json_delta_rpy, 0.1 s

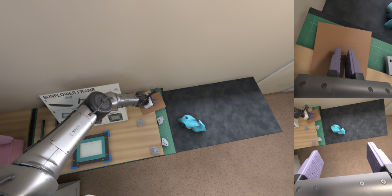R 277 -401 674, 52 12 -85, 34 -94 8, 94. L 547 20 39, 31 -53 -79, -86 -51 0, 13. Base. Head 10 68. Camera 216 10 933, 36 6 -93, 17 -99 0

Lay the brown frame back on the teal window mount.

{"left": {"position": {"x": 0.1, "y": 0.1, "z": 8.8}, "grip": 0.07}}
